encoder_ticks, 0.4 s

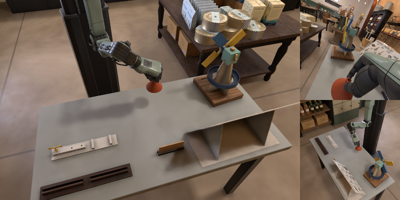R joints 2 -7 124 43 -98 -38, 411 150 180, -15 23 -96, 58 81 10, 3, tips 19 39 148, 22 69 150, 8 54 76, -13 52 68. Torso joints 714. Camera 1079 -274 876, -58 35 -74, 51 86 0
2075,1969,3462,2539,932,1612,3,19,39,148,22,69,150,8,54,76,-13,52,68,714

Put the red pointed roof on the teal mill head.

1942,2081,3452,2486,941,1771,0,23,58,143,25,51,143,8,54,76,-13,52,68,714
